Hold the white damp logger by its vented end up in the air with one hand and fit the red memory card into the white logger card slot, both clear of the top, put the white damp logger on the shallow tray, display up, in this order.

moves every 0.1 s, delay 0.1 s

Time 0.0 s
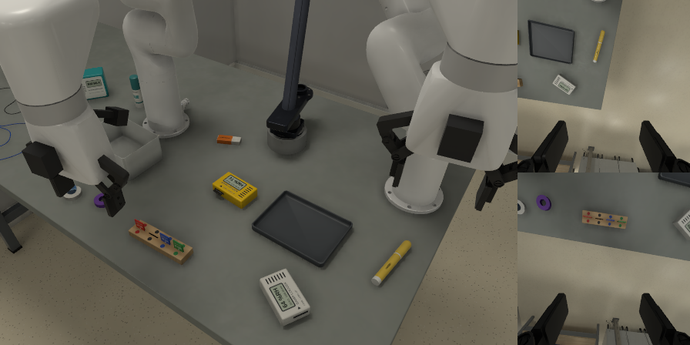C541 R437609361500600500591500459089e431528466 L555588343500600500591500458089e551539449

hold
R500501501500502500500 L498502501500503500500
R500502503500505500460 L495505502500507500481
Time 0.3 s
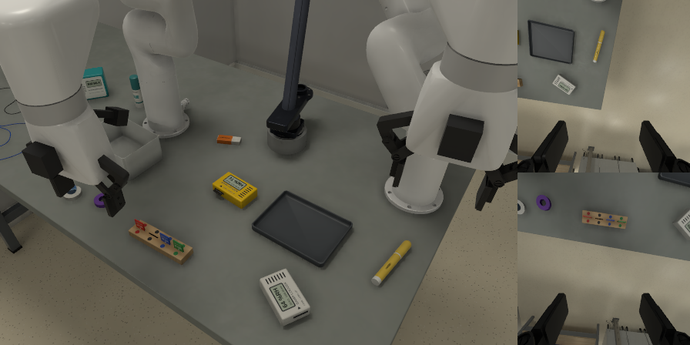C541 R437609361500600500591500459089e431528466 L555588343500600500591500458089e551539449

R500504507500510500460 L489510504500515500500
R501506511500516500460 L482516506500523500500
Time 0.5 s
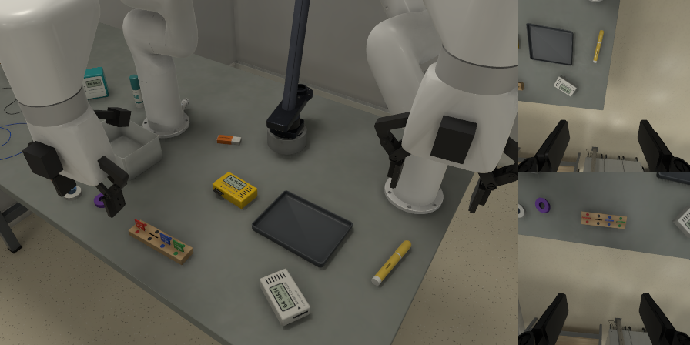C541 R437610361500600500589500454087e431528466 L554590344500600500588500453083e552539449

R501511517500524500460 L474524509500534500500
R501514521500532500460 L467531512500544500500
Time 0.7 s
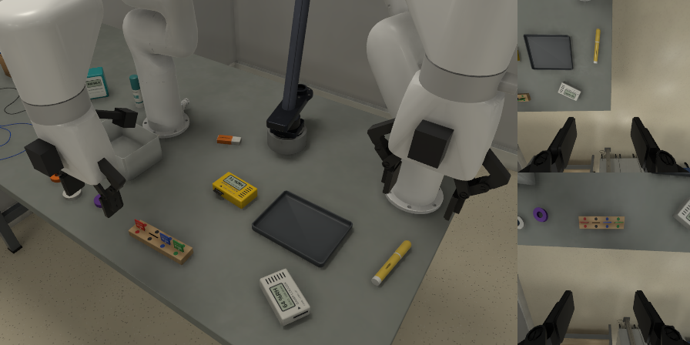C541 R437611364500600500583500444073e432528468 L550593345500600500578500438070e554538451

R501516525500538500460 L462536514500552500500
R502518529500543500460 L460538516500556500500
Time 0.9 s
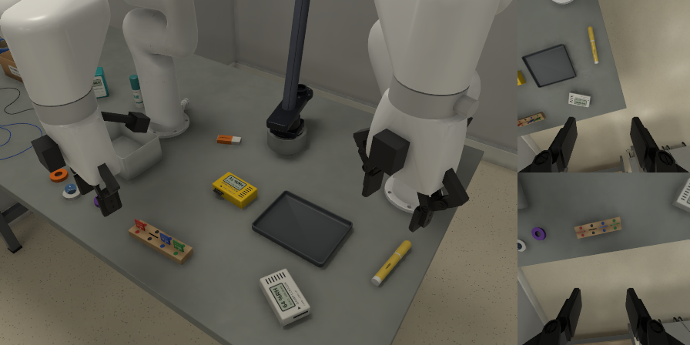C541 R437614368500600500567500426055e433527471 L543600348500600500554500416070e557538452

R502521531500547500466 L458540516500558500500e521491497
R501521532500548500500 L458540516499557501500
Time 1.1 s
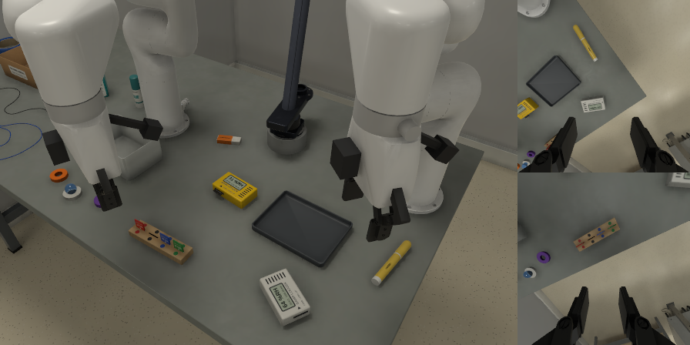C541 R438618374500600500542500409036e435526475 L535607351501600501517501402070e562536453

R501525532500548500500 L458543516500557501500
R501529532500548500500 L458547516500558501500
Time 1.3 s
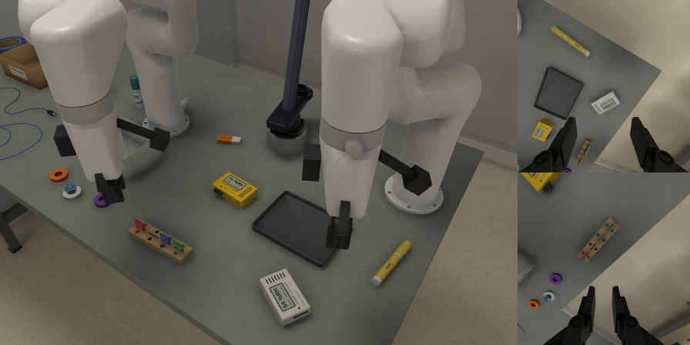C541 R438622380500600500510500400018e437525480 L526615354501600500478500402070e566534451

R502536529500544500500 L460551514499555501500
R501540525499538500500 L463556514499551501500
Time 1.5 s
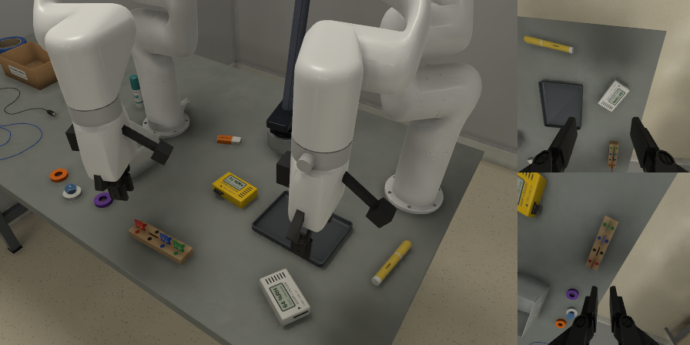C541 R438627385500600501485500401016e439525483 L520622356501600501451501413070e569530445

R501541518500526500500 L472554510499539501500
R501537510500515500500 L482550507500525500500
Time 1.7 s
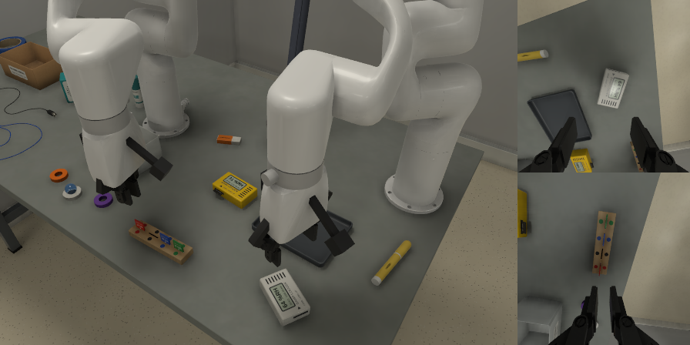C541 R439637391500600500454500411016e439525484 L511636359501600501418501442070e571527434

R501527503 L490537503499512501500
R500518501 L494526502499505502500
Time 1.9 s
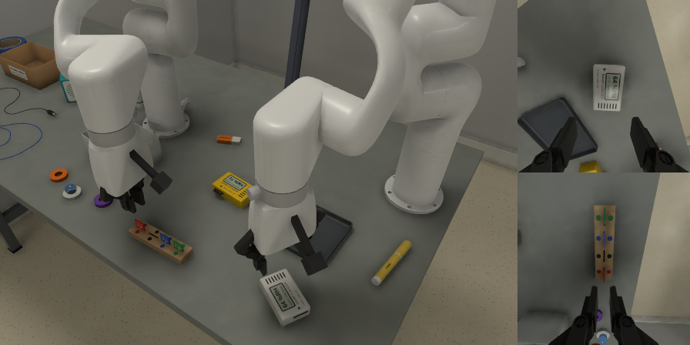C541 R439644393500600501447500415016e438525482 L508645360502600501411502455070e573526420

R499509500 L496514500e510503470
R500504500 Le506502485
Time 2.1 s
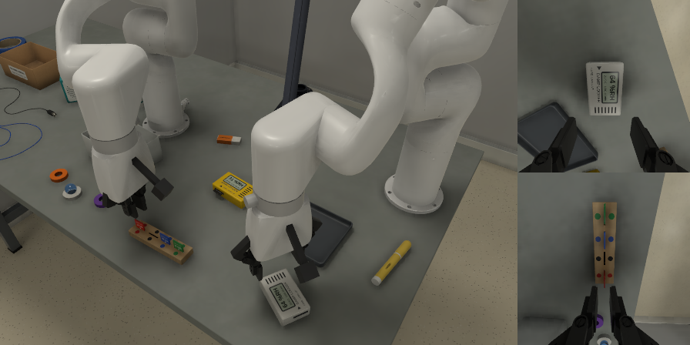C541 R439646393500600500447500415016e437525479 L507649361501600500410501457070e576526410

hold
hold
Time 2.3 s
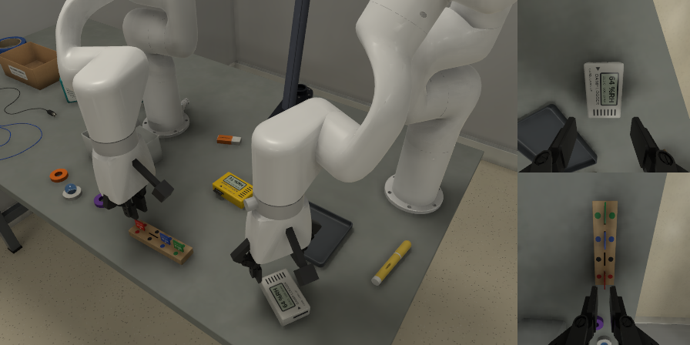C541 R439647393500600500447500415016e437525478 L507651361500600500410500457070e577526406

R500500499 L501501499
R500503499 L501505499
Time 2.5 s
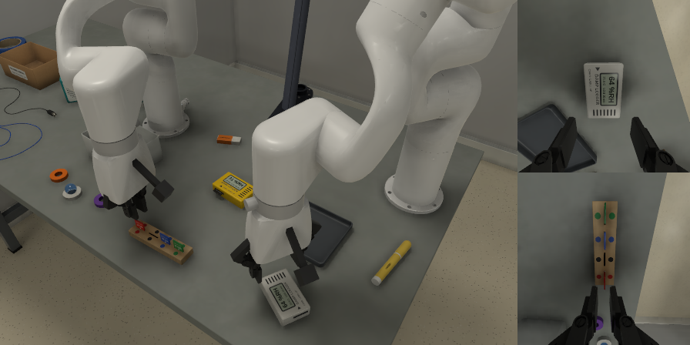C541 R439647393500600500447500415016e437525478 L507651361500600500410500457070e577526406

R500508499 L500511499
R500513500 L500519499
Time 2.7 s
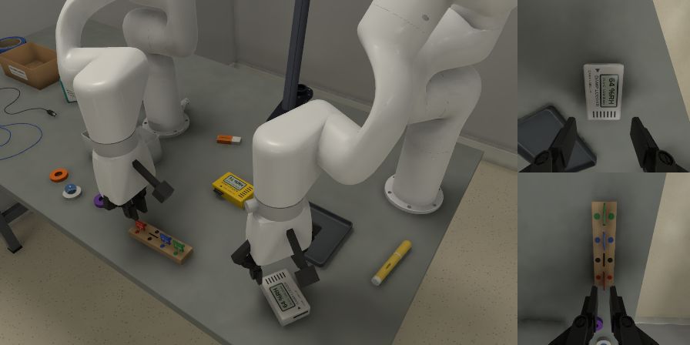C541 R439648393500600500447500415016e436525478 L507652360500600500410500457070e578527405

R500516500 L500525499
R500514500 L500524500
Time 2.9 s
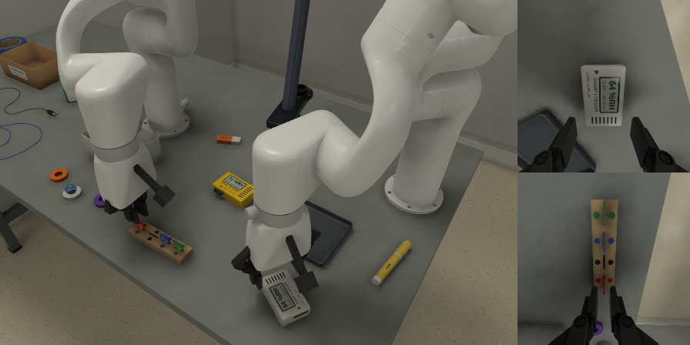C541 R439651393500600500447500415016e435526476 L507656360500600500410500457070e578528399

R500511500 L500518501
L499508500
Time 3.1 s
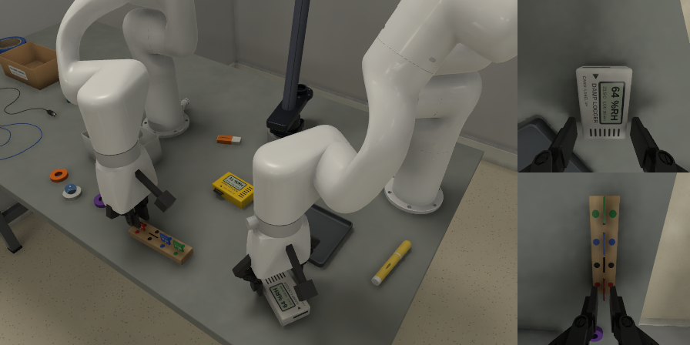C541 R439654393500600500447500415016e434526473 L507661360500600500410500457070e578530393

L500503500
hold
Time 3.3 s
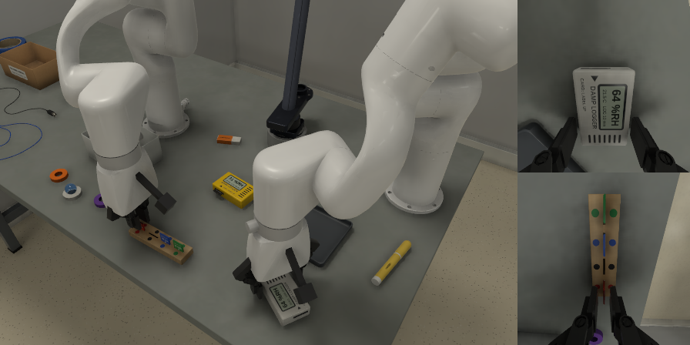C541 R439655393500600500447500415016e434527472 L507662360500600500410500457070e577531391

R500500500500501500484 L500500499500500500460
L500500500500500500460
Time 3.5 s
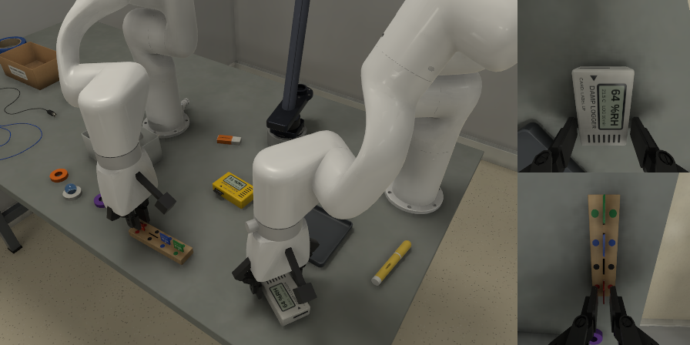C541 R439654393500600500447500415016e434526472 L507662360500600500410500457070e577531391

L500500500500500500460
L500500500500500500460
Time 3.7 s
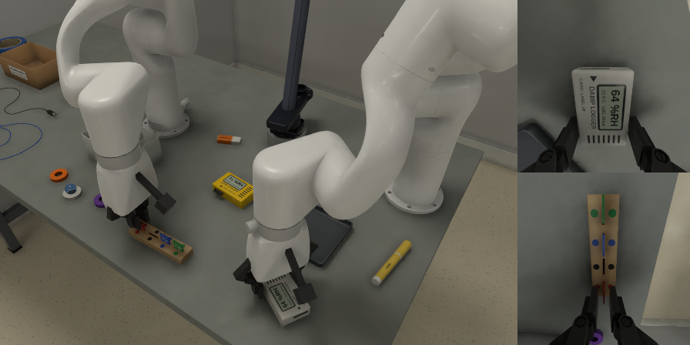C541 R439655393500600500446500416015e434526472 L507662360500600500410500457065e577531391

L500500500500500500460
L500500500500500500490
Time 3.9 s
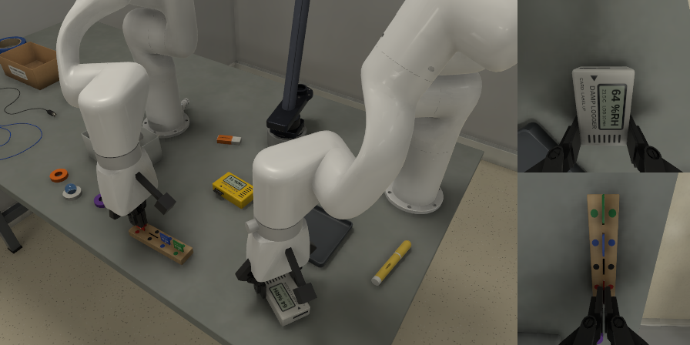C541 R439655393500600500446500416002e434526472 L507662360500600500410500457055e577531391

L500500500500500500490
L500500500500500500490
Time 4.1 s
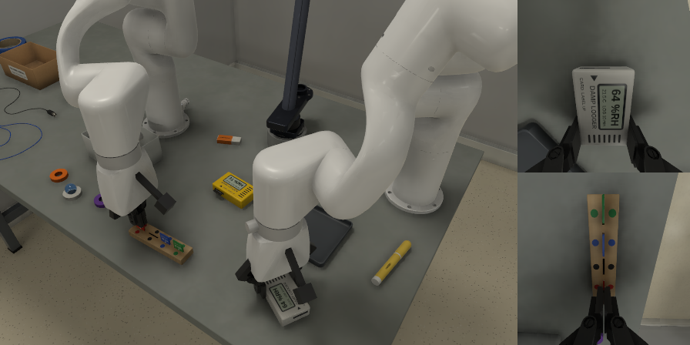C541 R439655393500600500446500416002e434526472 L507662360500600500410500457054e577531391

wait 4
R500497500 L501494500
R500493500 L500486500
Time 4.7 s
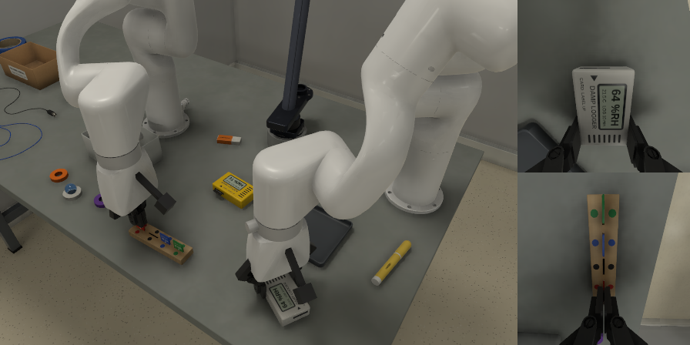C541 R439655393500600500446500416001e434526472 L507662360500600500410500457054e577531391

R501489500 L498472499501505502500e508490525
R501487500 L496464500503512504500e508488535
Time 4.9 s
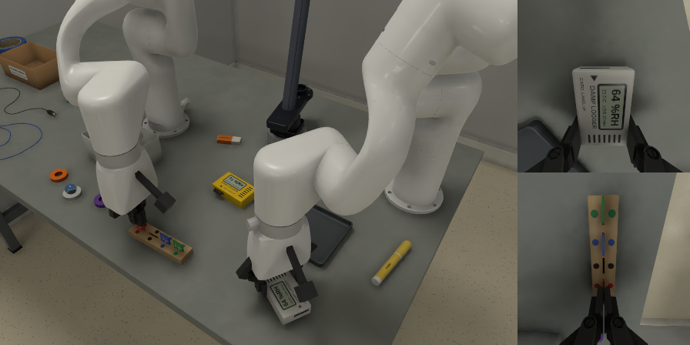C541 R439653393500600500446500416001e434526473 L507660360500600500410500457054e578530393

R501481499500498499500 L494467501505525509500e513491527
R502475498499496499500 L491475504506537513500e527500497
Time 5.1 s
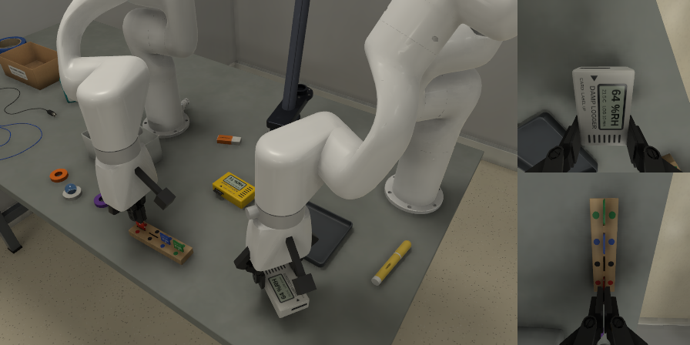C541 R439651393500600500446500416001e435526475 L506653360497600501407498463054e580528400

R507467495498490497500 L490481502505544518500
R513462493496483496500 L487484502504546521500
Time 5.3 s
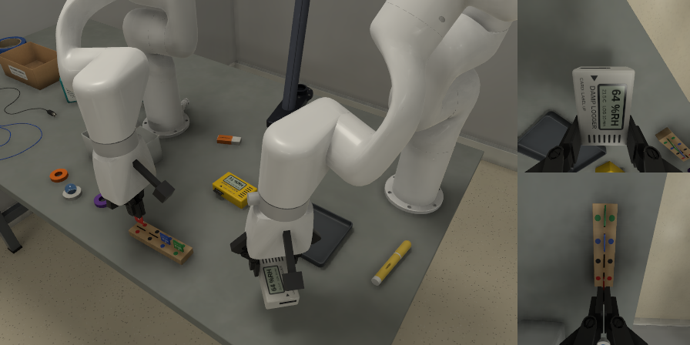C541 R439646392501600499448500414001e437525479 L505648361490599507401491487054e584527402

R519457488494474494500 L487488503501547524500
R524458486492467493500 L487491502499546525500
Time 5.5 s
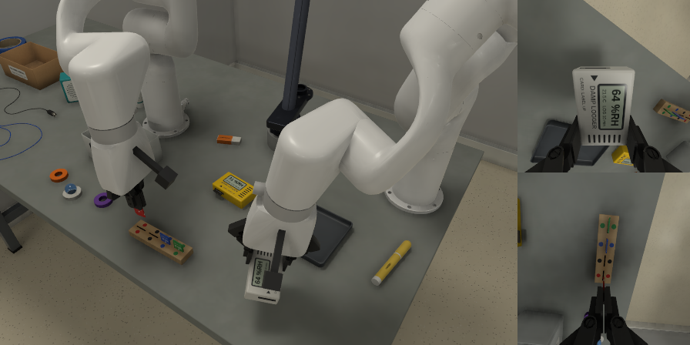C541 R441641391502600498454499411001e439525484 L503645361482598512402481510054e594530393

R527459484489463492500 L488493501496545527500
R527462483487462493500 L487494502494544529500
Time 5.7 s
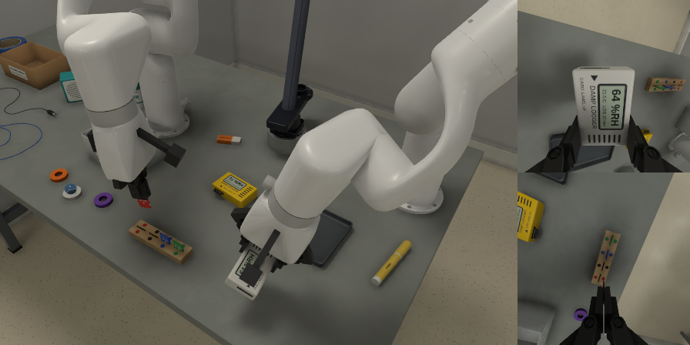C541 R446630388509599493478495403001e441525489 L500642362469592522420462546054e604537384

R528465483486462494500 L488495503491541531500
R528467482485462495500 L488495502489539533500
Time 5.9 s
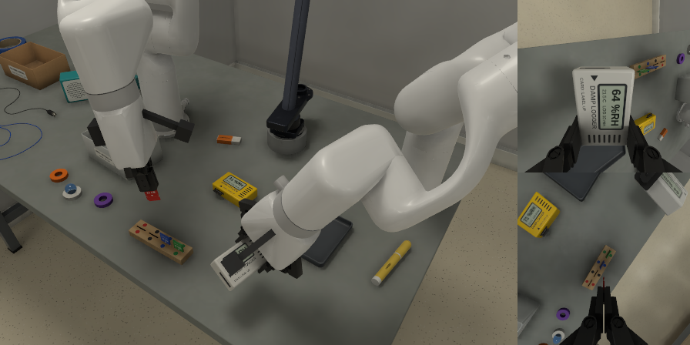C541 R452623385516598487504487401001e441525492 L497641362459586530447451569054e613547376

R528470483483463496500 L487495503486537534500
R529471482482464497500 L487495502485536535500
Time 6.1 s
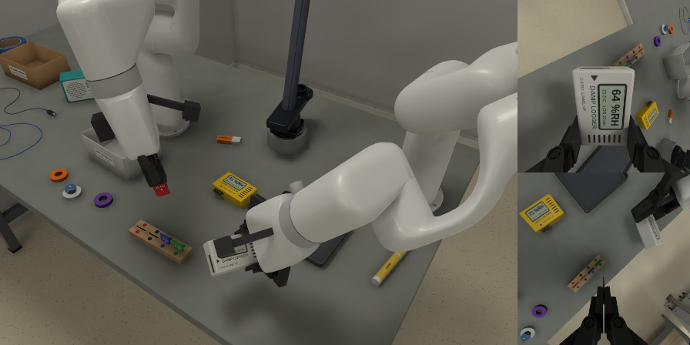C541 R457616382523596483528477407001e441525493 L495640363450579536479449583054e620558369

R528477483482468498500 L488495503483533535500
R525484484484473499500 L489495502483528534500
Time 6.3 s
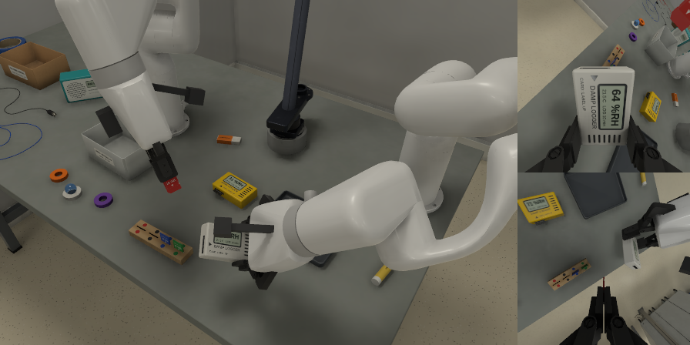C541 R463610378530593478550465421001e440525494 L492639363442570542513457589054e625571365

R522496487488480499500 L491496502485522530500
R519505488491486499500 L493496500488517525500
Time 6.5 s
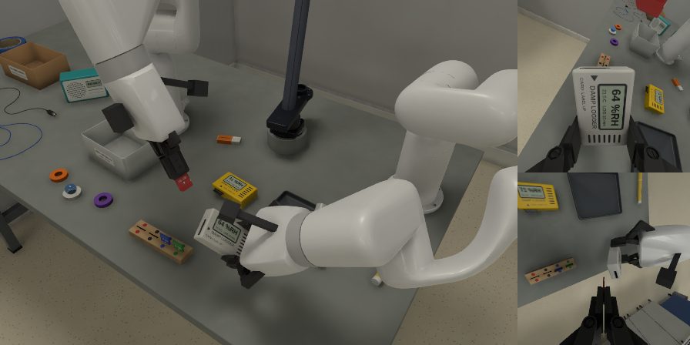C541 R468606375535590474564457436001e439525493 L490638364435560547539474588054e629584362

R513511491495493500500 L495498501491511517500
R508511494 L496499501494506511500
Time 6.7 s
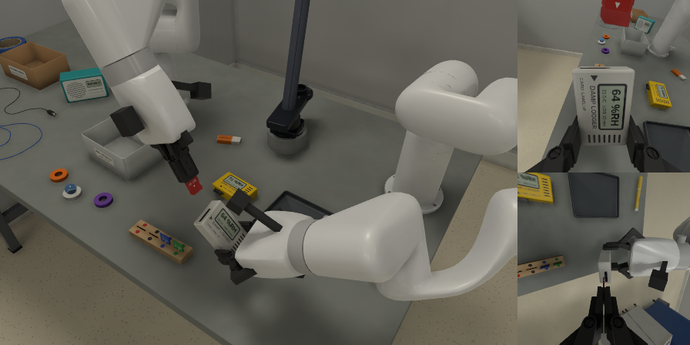C541 R472607373539588473570453446001e439525490 L489638364431553550553490584054e631594362

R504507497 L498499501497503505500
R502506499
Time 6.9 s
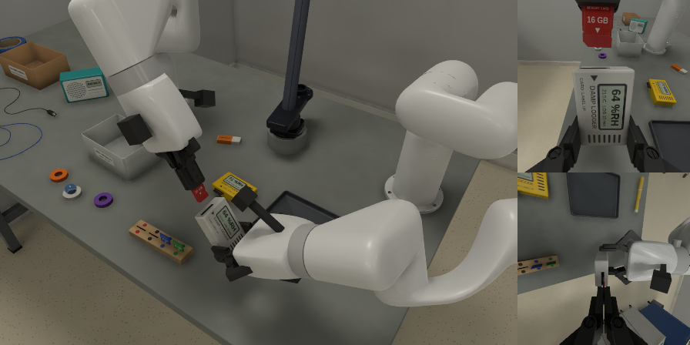C541 R474609371539588472571452449001e439525488 L488637364429549551558499582054e631598362

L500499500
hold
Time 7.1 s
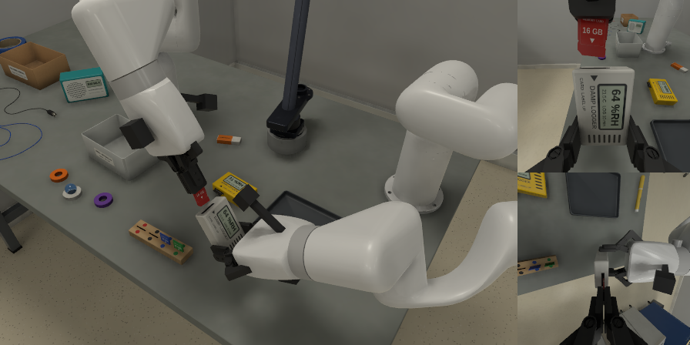C541 R474610371539588472571452449001e439525487 L488638364429549551559500581054e631599362

hold
hold
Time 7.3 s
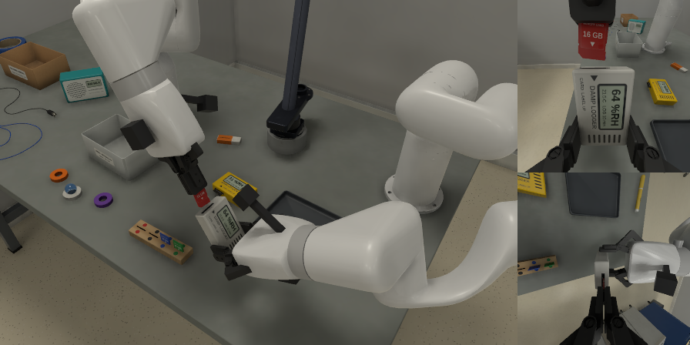C541 R475611371539588472571452449001e439525487 L488637364429549551559500581054e631599362

R500500500502499498500
R499500500504497497500
R498500499506496496500
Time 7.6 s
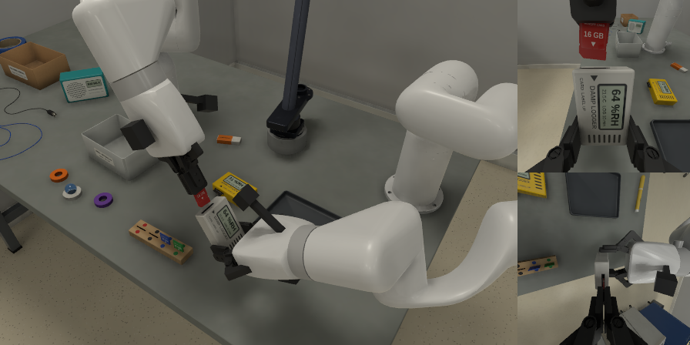C541 R475611371540587472571452449001e439525487 L488637364429549551559500581054e631599362

R499500499505496496500
R500500499503498497500 L500500500500500501500
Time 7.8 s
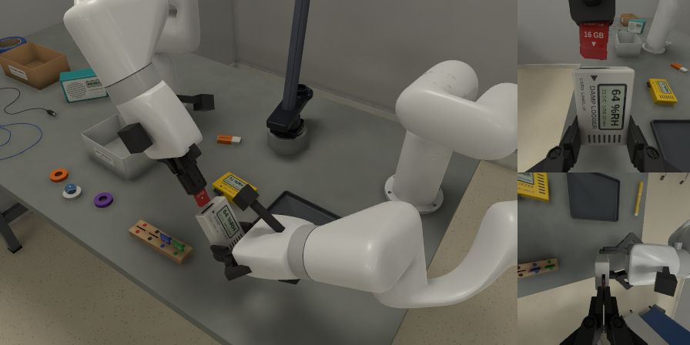C541 R474611371543587477571452449001e438525485 L488637364429549551559500581054e631599362

hold
hold
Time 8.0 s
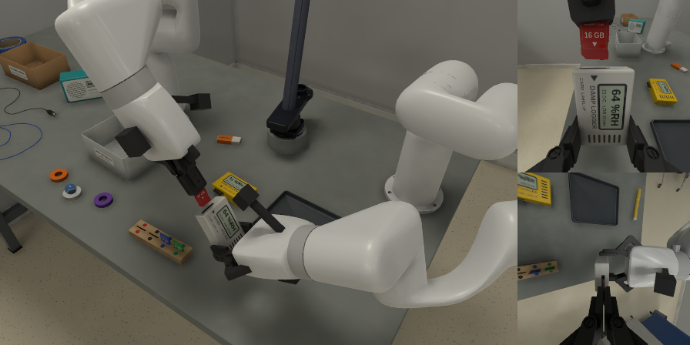C541 R474611371545587480571451449001e438525483 L488637364429549551559500581054e631599362

hold
hold
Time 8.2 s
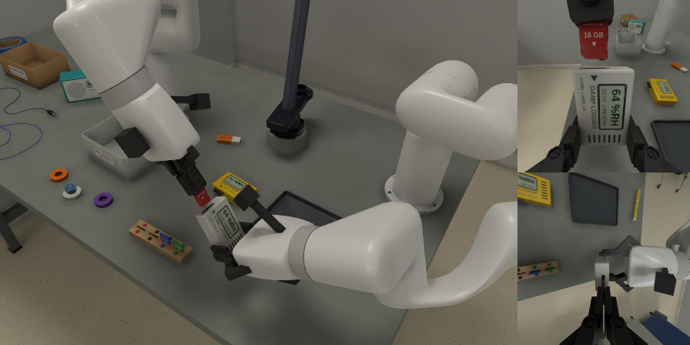C541 R474611371545587480571451449001e438525483 L488637364429548551559500581054e631599362

hold
R501502500
R501504499
R502505499
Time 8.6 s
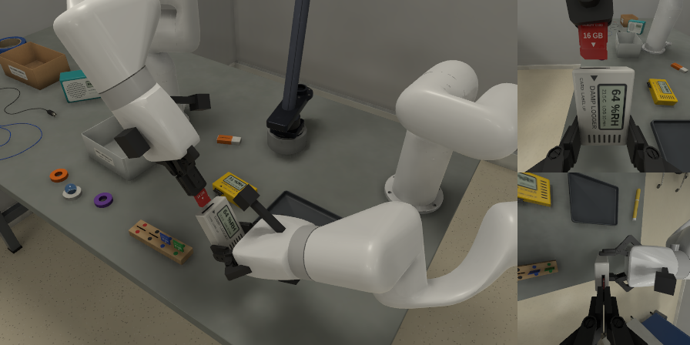C541 R474611371545587480571451449001e438525483 L488637364429548551559500581054e631599362

R503505498
R503505498
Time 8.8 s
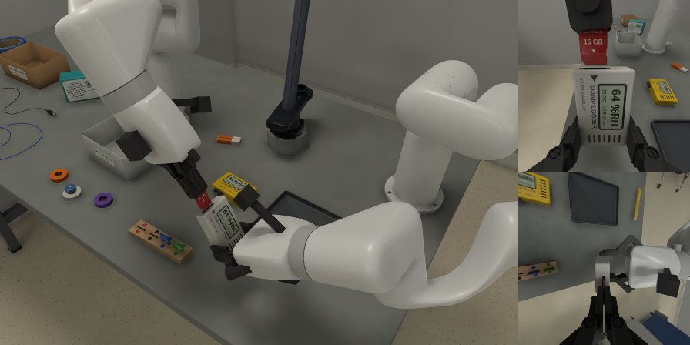C541 R475612370545587480571451449001e438525482 L488637364429548551559500581054e631599362

R503506499
R502505498
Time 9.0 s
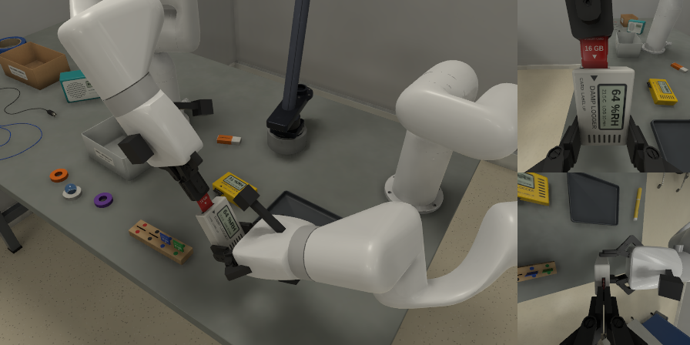C541 R475613370545587480571451448001e438525481 L488637364429548551559500581054e631599362

R503506499
R502505498
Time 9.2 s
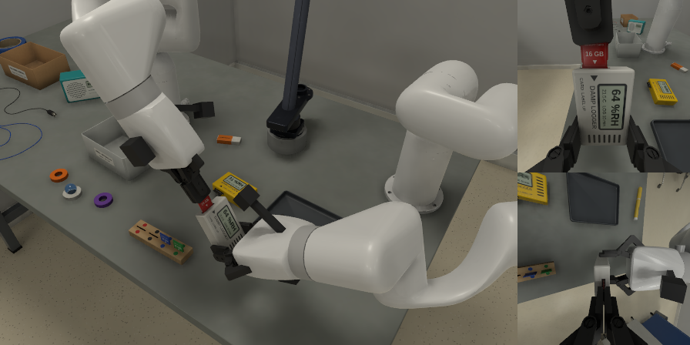C541 R476614370545587480571451449001e438525481 L488637364429548551559500581054e631599362

R503506499
R503506498
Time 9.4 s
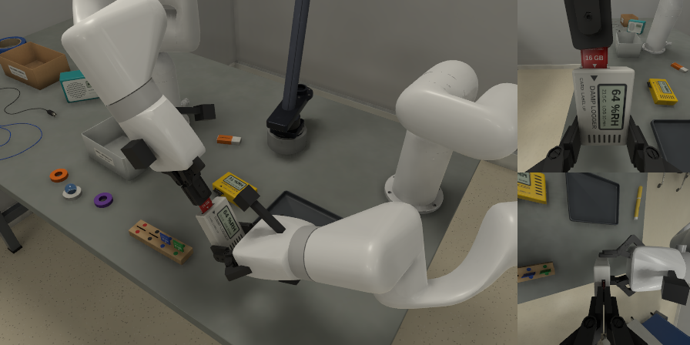C541 R476615369545587480571451449001e438525480 L488638364429548551559500581054e631599362

R503506498
R503506498
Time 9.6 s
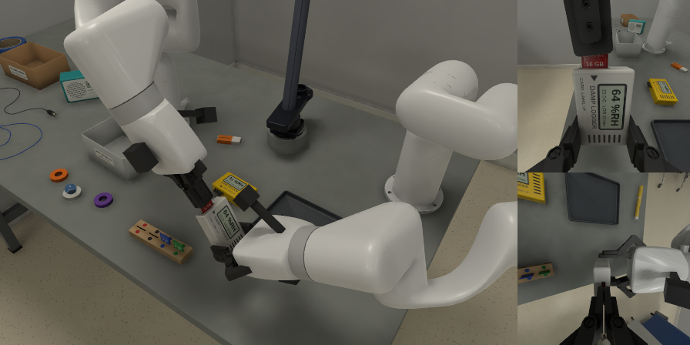C541 R477616369545587480570451448001e438525479 L488638364429548551559500581054e631599362

R503507499
R504507499
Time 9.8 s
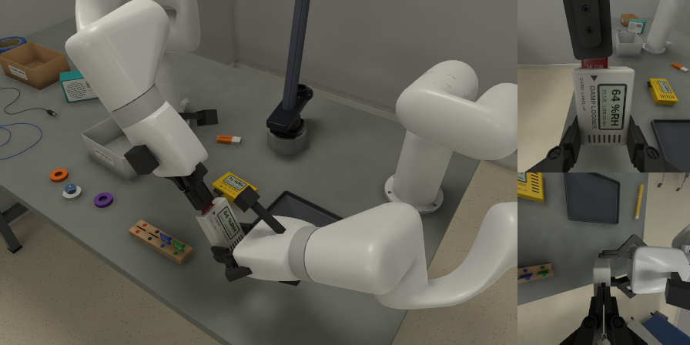C541 R477617369545587480570451449001e438525478 L488638364429548551559500581054e631599362

R503507499
R504507498
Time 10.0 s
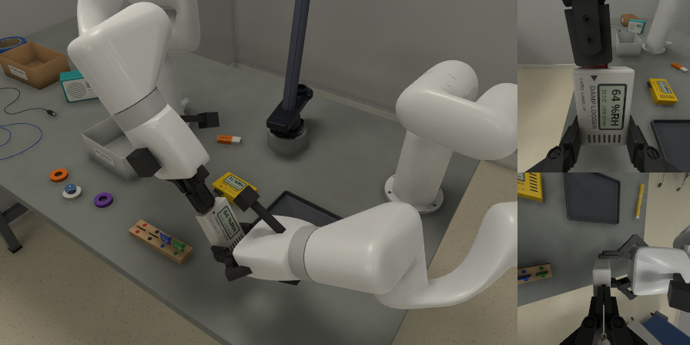C541 R477618368545587480570451448001e438525477 L488638364429549551559500581054e631599362

hold
R502503501
